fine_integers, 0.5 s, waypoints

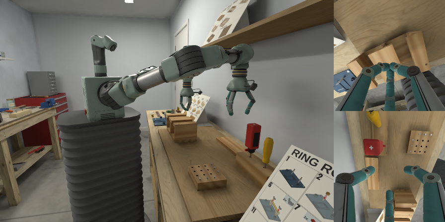R 514 -494 297, 0 1 -100, -69 73 1, 75, tips 0 -45 147, 40 22 147, -40 22 147. L 564 -64 222, 1 -1 -100, -24 -97 0, 0, tips 0 9 146, 5 -4 146, -8 -2 146. Base. Camera -116 -954 462, 49 84 -22, 86 -50 -1
51352,-49378,29691,-11636,29175,119,7505,0,-4537,14682,3981,2248,14698,-3954,2249,14718,56390,-6375,22175,31153,-3741,164,0,0,878,14637,486,-359,14607,-799,-182,14604,0,0,0

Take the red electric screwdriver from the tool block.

54647,-56482,28279,-14358,27935,12,7492,0,-4536,14637,3975,2238,14704,-3951,2236,14724,56409,-6372,22176,31152,-3741,150,0,0,531,14428,93,-48,14383,-313,-77,14405,-1,7,1
